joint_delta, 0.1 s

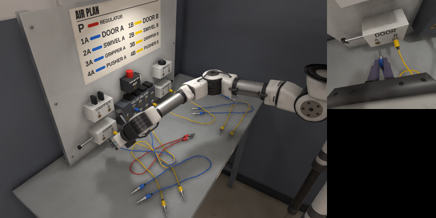R joints 6 84 -96 84 -136 77 85, 853 340 909, 65 1 -76, 0 -100 0, 12. Torso joints 682. Base. Camera 288 804 1576, 47 -67 -57, -82 -57 0

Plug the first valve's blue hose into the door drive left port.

R498501501494501497496488
